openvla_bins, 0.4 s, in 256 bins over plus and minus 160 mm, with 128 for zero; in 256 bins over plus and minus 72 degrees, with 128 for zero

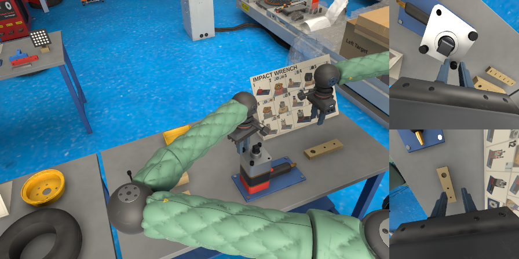R 502 -43 1273, 9 74 67, -35 -60 72, 34. L 181 72 1158, 9 74 67, -79 47 -41, 22. Camera 1035, -9 -74 -67

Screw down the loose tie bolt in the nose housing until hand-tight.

128 128 128 128 128 128 78 128 129 128 120 67 72 52
